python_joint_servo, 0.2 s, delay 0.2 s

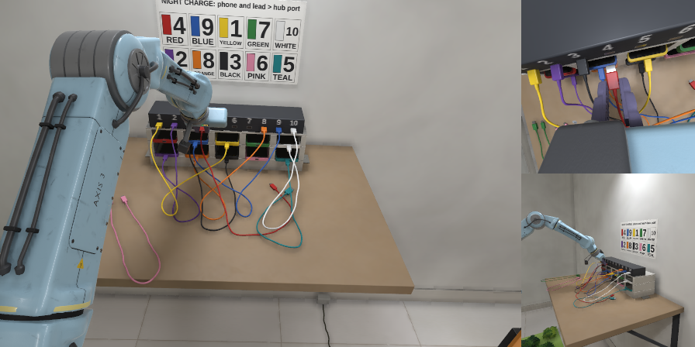R joints -19 47 -8 75 19 26 -33, 769 199 161, 57 23 -79, 37 -93 0, 15. Torso joints 537. Camera 15 -242 609, 78 27 -56, 36 -93 5
arm.servo_j([-0.331, 0.817, -0.139, 1.308, 0.337, 0.449, -0.582])
arm.gripper.move(0.015)
torso.move(0.537)

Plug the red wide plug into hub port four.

arm.servo_j([-0.331, 0.834, -0.138, 1.294, 0.339, 0.444, -0.578])
arm.gripper.move(0.000)
